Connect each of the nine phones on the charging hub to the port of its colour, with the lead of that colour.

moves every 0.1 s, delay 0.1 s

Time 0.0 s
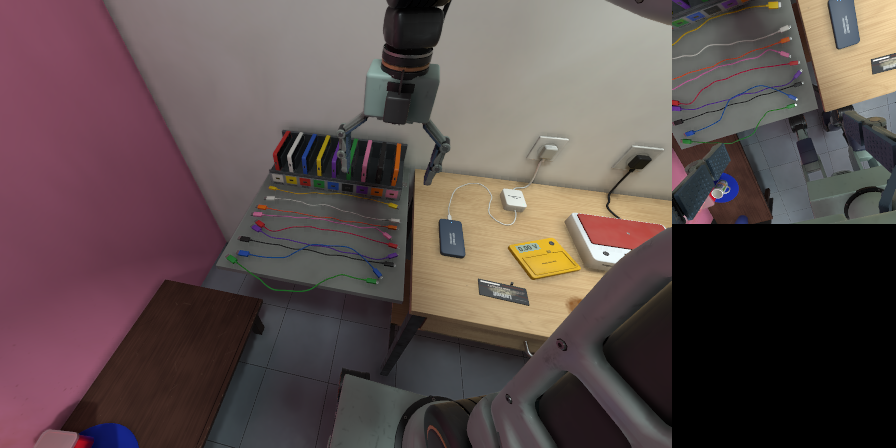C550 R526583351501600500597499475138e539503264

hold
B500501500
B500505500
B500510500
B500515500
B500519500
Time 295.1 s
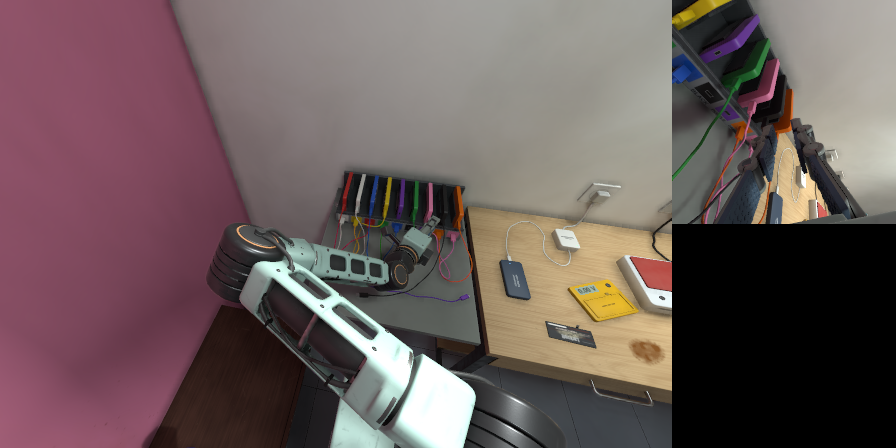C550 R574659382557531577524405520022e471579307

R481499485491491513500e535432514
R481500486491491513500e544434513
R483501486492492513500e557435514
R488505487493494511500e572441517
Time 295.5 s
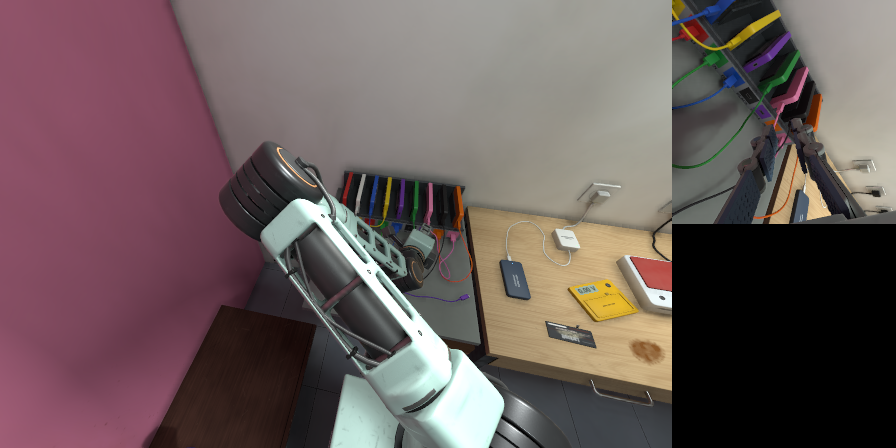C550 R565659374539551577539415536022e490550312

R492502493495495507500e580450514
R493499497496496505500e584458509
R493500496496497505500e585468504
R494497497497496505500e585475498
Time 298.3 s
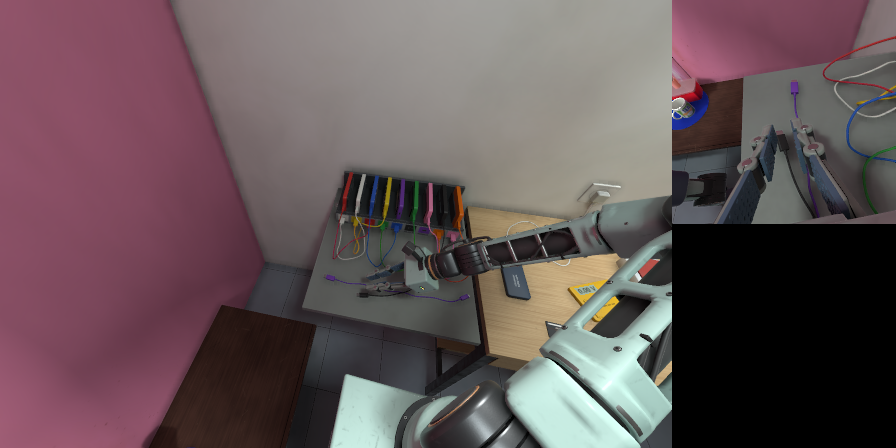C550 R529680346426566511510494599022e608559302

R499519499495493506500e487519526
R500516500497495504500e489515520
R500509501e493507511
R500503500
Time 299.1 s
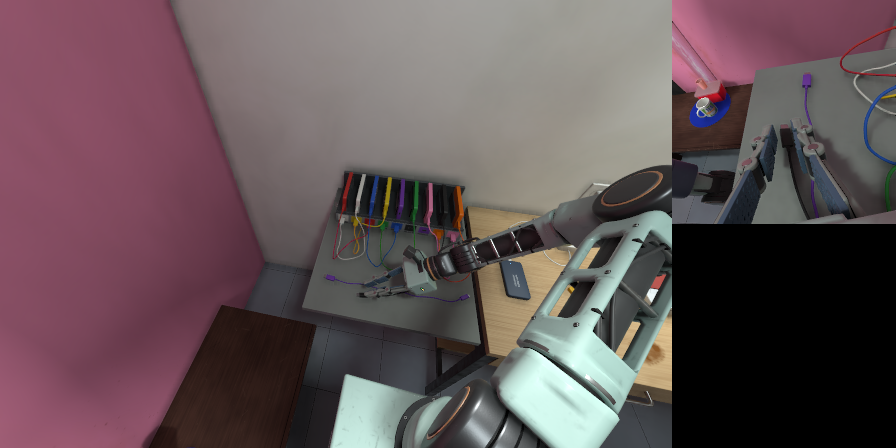C550 R529687346421562502502500600022e604565311

R497518498e495512510
R499514499e496509507
R500508499e497504504
hold
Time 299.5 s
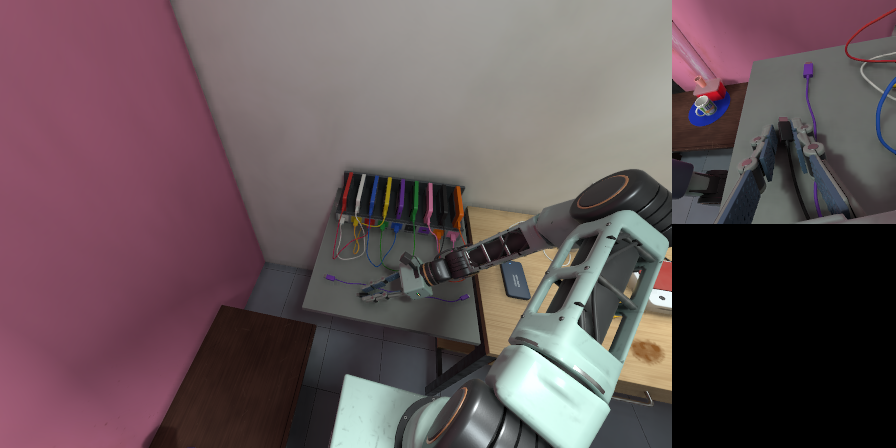C550 R528693345421561502502500600022e601570315

R500502500
hold
R500502500500500499490
R500502500500500499490
R500502500500500500490
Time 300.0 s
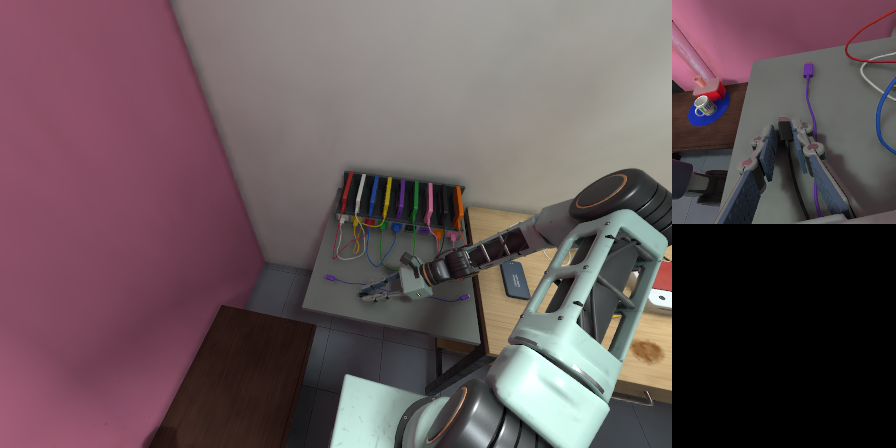C550 R528693345421561502502500600016e601570315

R500502501500500500484
hold
hold
hold
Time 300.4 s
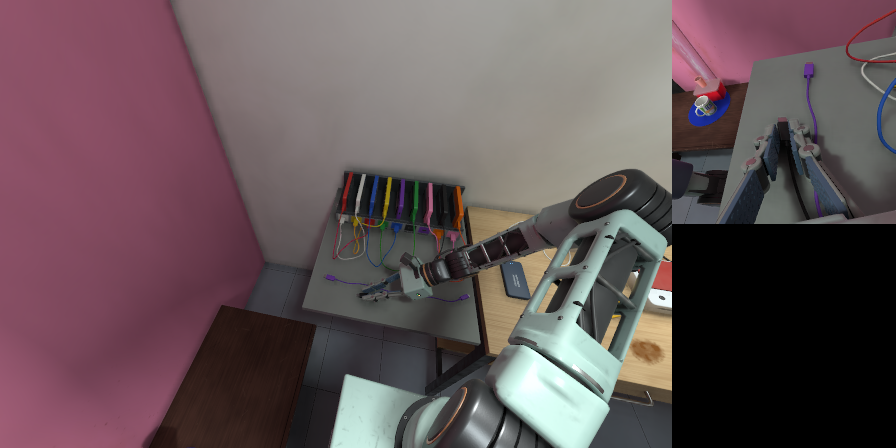C550 R528693345421561501502500600015e601570315

R500501501
R501499501e496495502
R506490502500502499500e494484500
R510479503501505499500e499475491
R512472502502510498500e508469478
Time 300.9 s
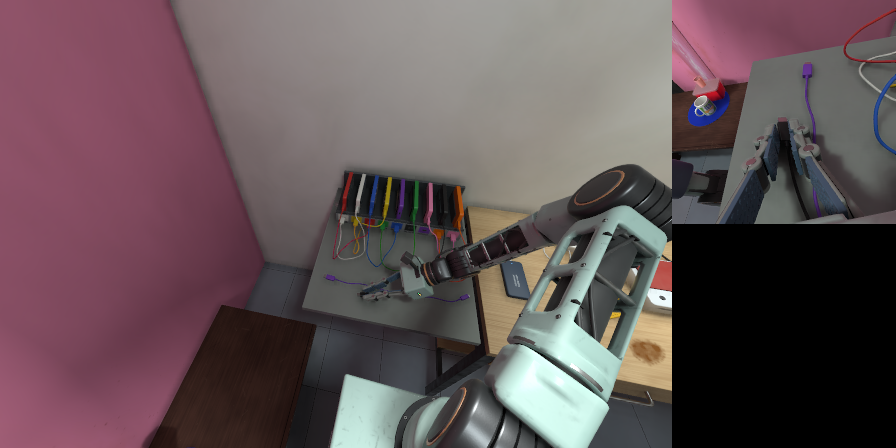C550 R529692345421562503503500600015e600567315

R513470501502515497500e516469467
R514471502503517497500
R515472504503517497500
R516475507503518497500
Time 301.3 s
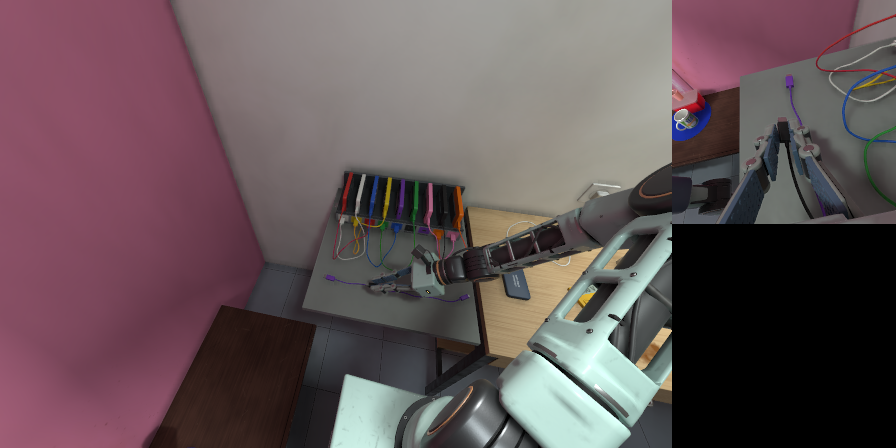C550 R535678347428565523527495596015e607551298

R516477511503518497500
R516481514503518497500
R515486516503518497500e541533441
R514490516503516497500e550567432
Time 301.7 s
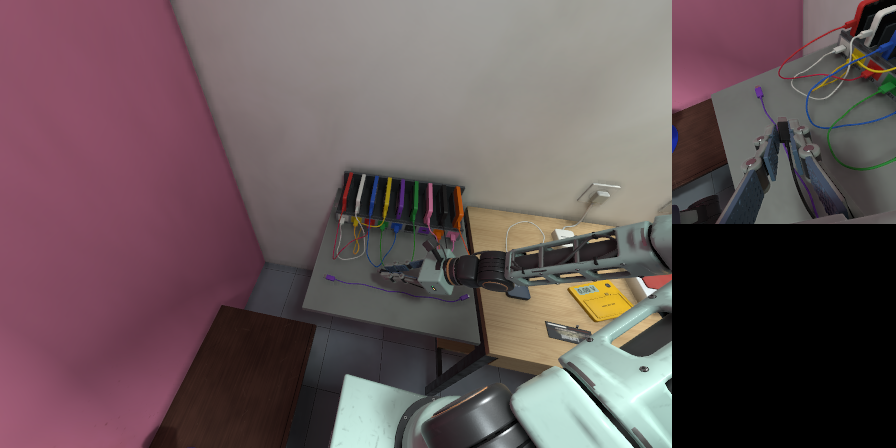C550 R543669352441568544552489585015e619554277

R516490519504517497500e543585435
R517491522504518497500e528586449
R517492524504518496500
R517493524504519496500
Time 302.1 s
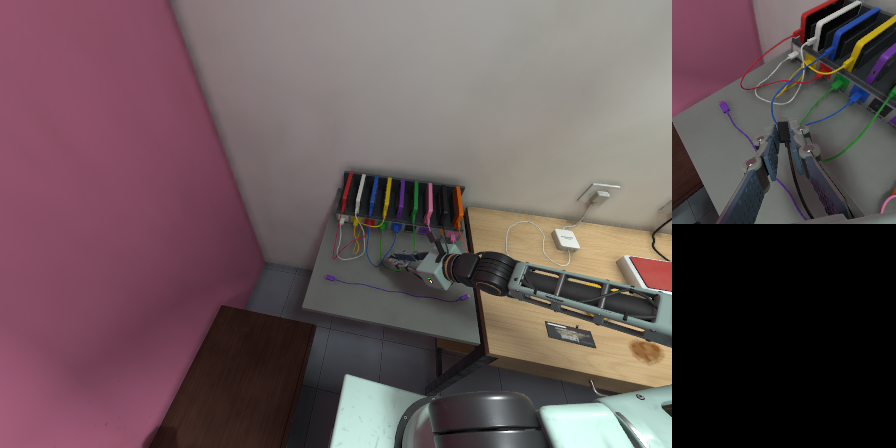C550 R548665360456568559569483571015e631580259

R516494524504519496500
R514495524503519496500
R513497525503518496500e494530524
R511500526503518496500e492525532
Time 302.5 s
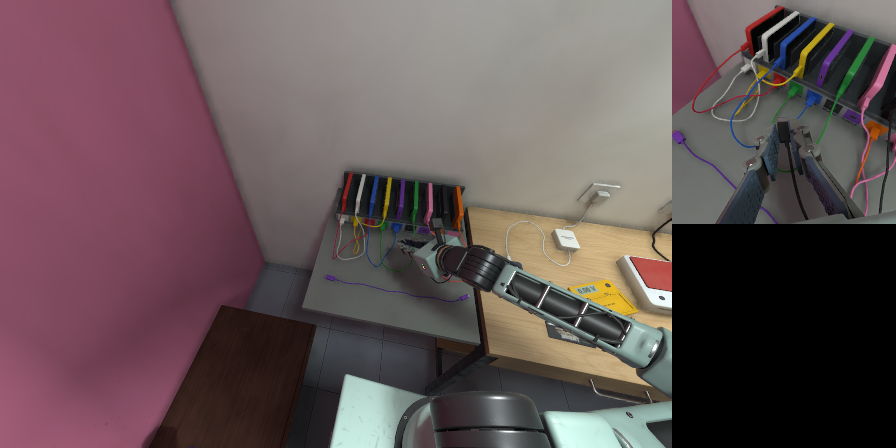C550 R556661372481566573586475545015e630606261

R509502528503518496500e489525538
R506506529503518495500e486515548
R504511529503518495500e483502555
R502517526503518496500e479494558
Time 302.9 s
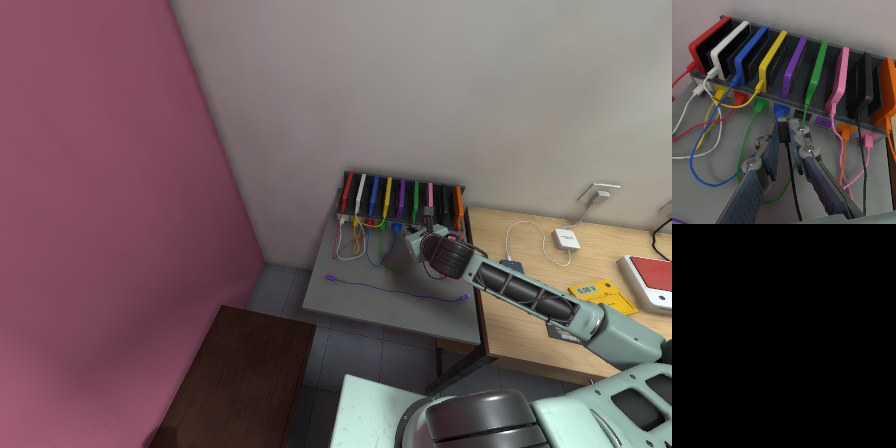C550 R560662384506563577593469519015e625612280

R500524522503518496500e474475566
R499529518503518495500e465461573
R500531514503518495500e460476564
R504534510502513497500e466489544
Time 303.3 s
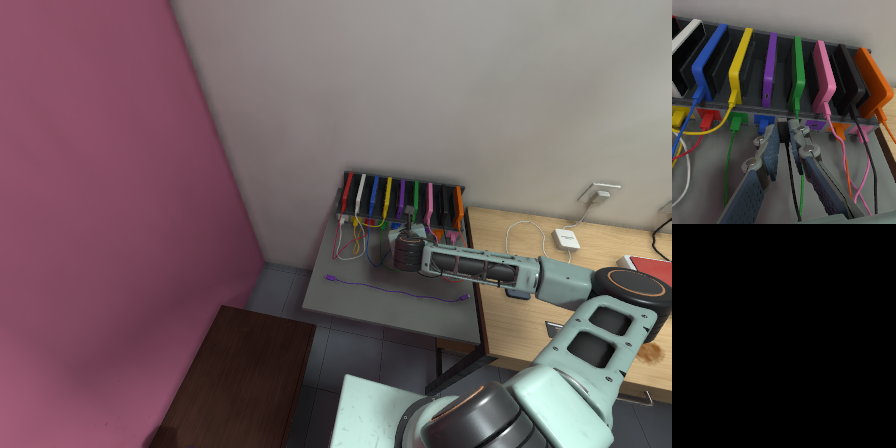C550 R561672392528559576593463494015e615603302

R510535508501507499500e476492527
R514527507500503500500e488489514
R515518506e493487508
R510508503e499490502
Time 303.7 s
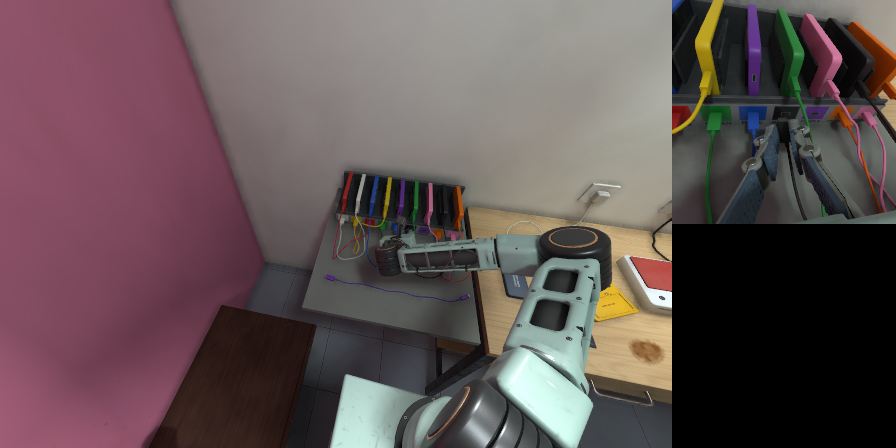C550 R565687397540555573590461481015e603597317

Re500497500
hold
hold
R499500503e496496504
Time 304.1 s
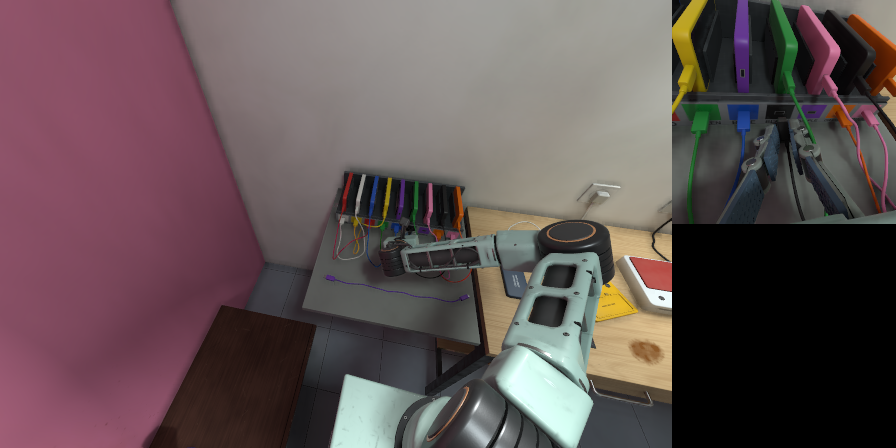C550 R567688397539556573590461481015e603597317

R499500506500501500500e493494507
R499500506e493491507
R500499504e495491505
R501499504e497493503
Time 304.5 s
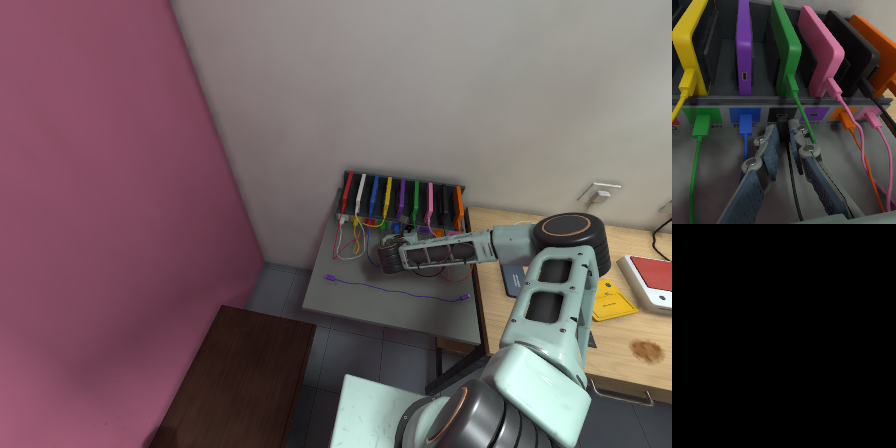C550 R567688399540556572590461480015e601595319

R501500504
R502499506
R502499509501499500500
R503499512502499500500
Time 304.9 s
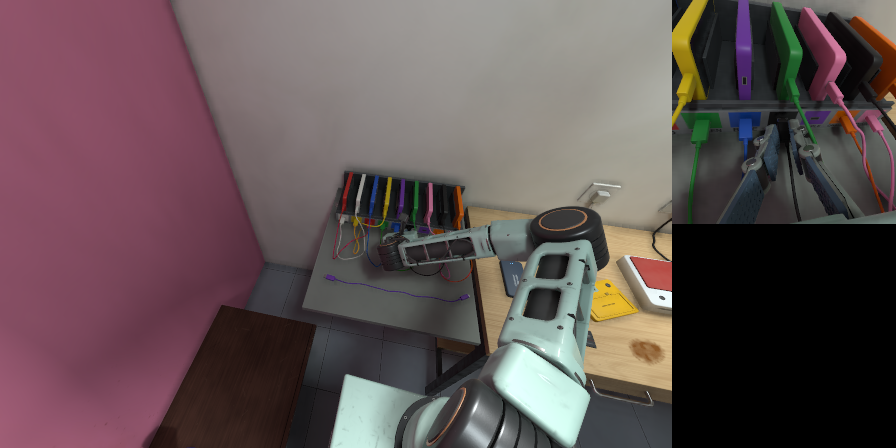C550 R567688401540556572590461480015e599593320

R504498515503499500500
R505497516503499499500
R504496515504499499500
R504496514504499499500
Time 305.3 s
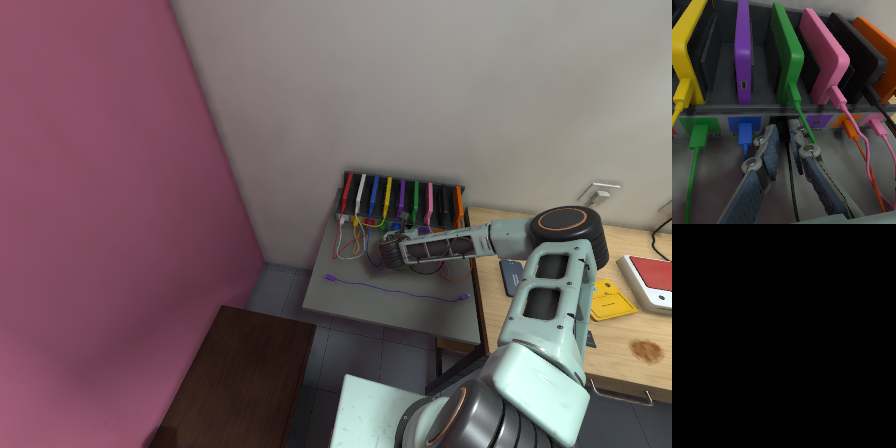C550 R568688403539557572590461481015e599592321

R503497510503499499500
R501498506502500500500
R500499502501500500500
R499499499500500500500
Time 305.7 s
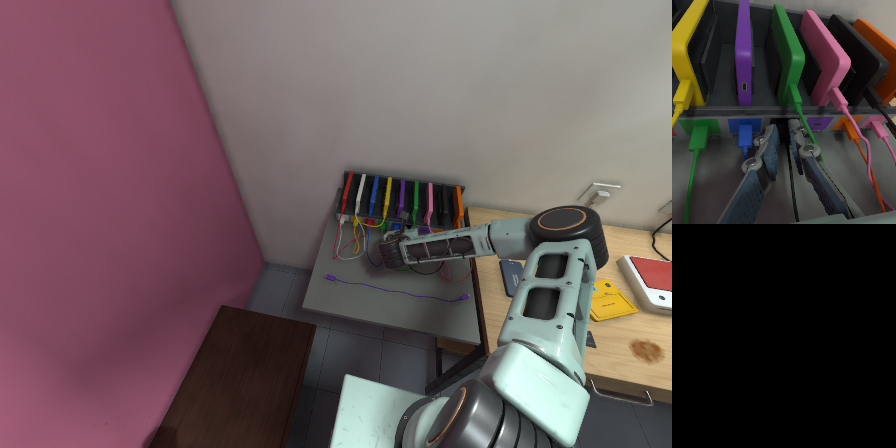C550 R568688403539556573590461481015e599593321

R499500497
hold
hold
R499500499499500500510
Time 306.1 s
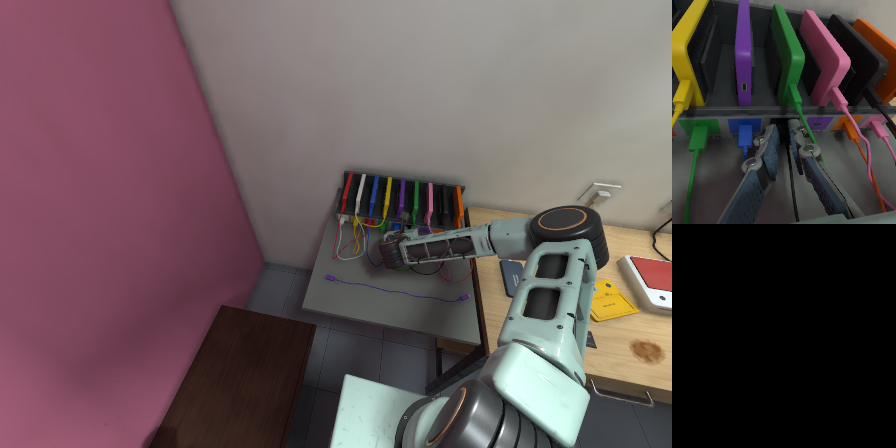C550 R568688403539556573590461481015e599593320

R499499500500500500506
R494497495
R488494489
R484484484499500501500
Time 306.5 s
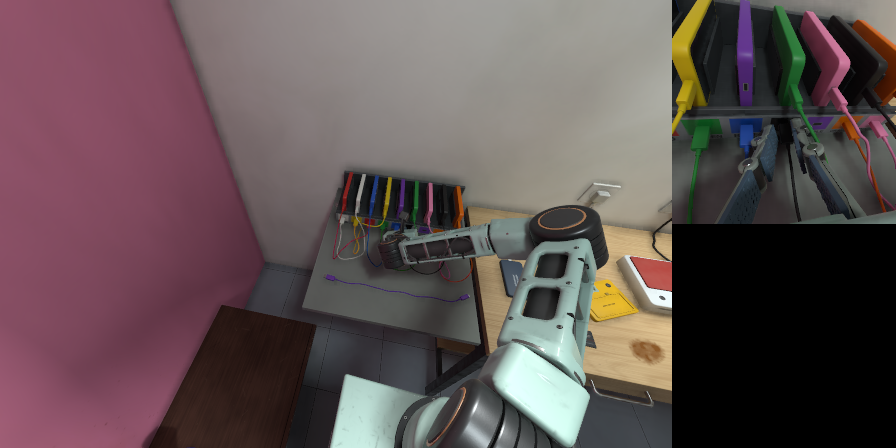C550 R566687402539556573590461481022e599592321

R482475482497501502500e502484498
R487467486493502506500e507474492
R493462491490503511500e513463484
R500459494488503513500e518460476
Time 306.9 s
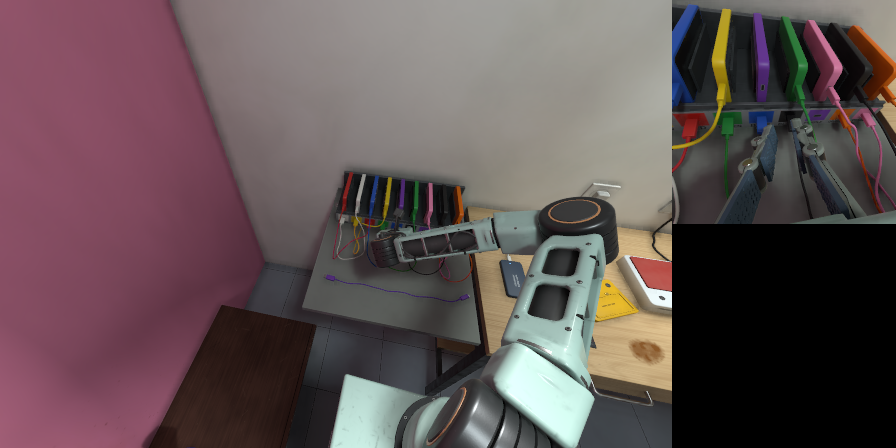C550 R560675395537564568592466482022e602581317

R507462494487503513500
R519471495487503514500
R531482496487503514500
R537494499487503514500
